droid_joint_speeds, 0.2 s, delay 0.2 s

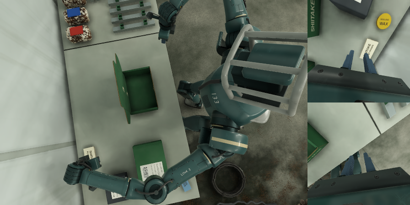R joints 126 58 -121 121 -74 81 -123, 380 -245 962, 0 0 -100, -1 -100 0, 30. L joints 99 47 -98 49 -84 93 -56, 573 452 949, -1 0 -100, 85 53 0, 30. Torso joints 336. Base. Camera 330 226 1822, 3 -14 -99, -97 -23 0

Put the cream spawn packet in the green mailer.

[0.00, 0.01, 0.00, 0.01, 0.00, 0.00, 0.00, 0.73, 0.01, 0.01, 0.00, 0.02, 0.00, 0.00, 0.01, 0.73, 0.000, 0.014, 0.045, -0.07]
